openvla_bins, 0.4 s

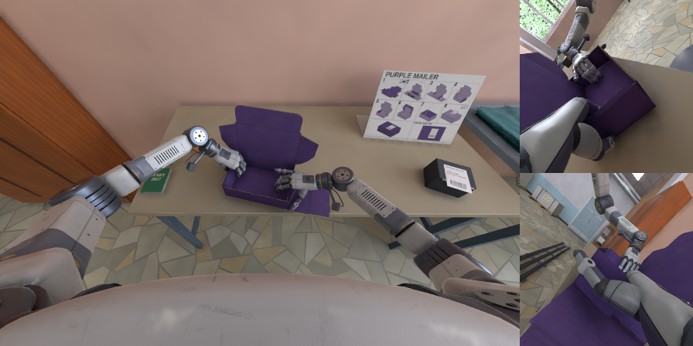R 104 79 712, -49 42 76, -86 -36 -36, 8, tips 108 60 59, 20 81 125, 1 84 126, -13 77 121, -38 129 77. L -110 0 740, 7 46 88, -97 -18 17, 10, tips 16 -37 123, 21 -61 124, 4 -62 125, -12 -64 120, -28 -60 109. Base. Head 0 54. Camera 1402, 0 -58 -81

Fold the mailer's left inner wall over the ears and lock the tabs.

128 128 128 128 128 128 0 128 128 128 128 128 128 128 128 128 128 128 128 128 128 128 128 127 128 160 135 124 1 127 134 131 128 125 130 128 126 129 128 127 129 128 128 128 128 128 128 128 128
